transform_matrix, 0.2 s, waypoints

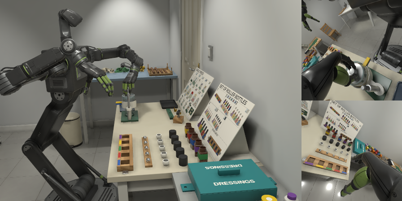R 365 -426 312, -1 0 -100, 100 0 -1, 96, tips 15 -12 123, 21 106 124, 4 106 125, -13 107 122, -28 104 102. L 339 129 161, -2 -3 -100, 26 96 -3, 15, tips 15 -32 124, 24 -60 125, 6 -62 125, -10 -43 55, -22 -42 51. Base. Camera 806 -1506 597, -18 94 -28, 98 18 -3
right matrix: 0.001 1.000 -0.007 0.365 1.000 -0.001 0.004 -0.426 0.004 -0.007 -1.000 0.312; gripper: 0.096; thumb: 0.015 -0.012 0.123; index: 0.021 0.106 0.124; middle: 0.004 0.106 0.125; ring: -0.013 0.107 0.122; little: -0.028 0.104 0.102
left matrix: -0.965 0.261 -0.018 0.339 0.261 0.965 -0.027 0.129 0.010 -0.031 -0.999 0.161; gripper: 0.015; thumb: 0.015 -0.032 0.124; index: 0.024 -0.060 0.125; middle: 0.006 -0.062 0.125; ring: -0.010 -0.043 0.055; little: -0.022 -0.042 0.051
base: 0.000 0.000 0.000

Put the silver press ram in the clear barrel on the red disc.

right matrix: 0.001 1.000 -0.007 0.364 1.000 -0.001 0.003 -0.426 0.003 -0.007 -1.000 0.312
left gripper: 0.020; thumb: 0.015 -0.029 0.124; index: 0.024 -0.064 0.125; middle: 0.006 -0.066 0.125
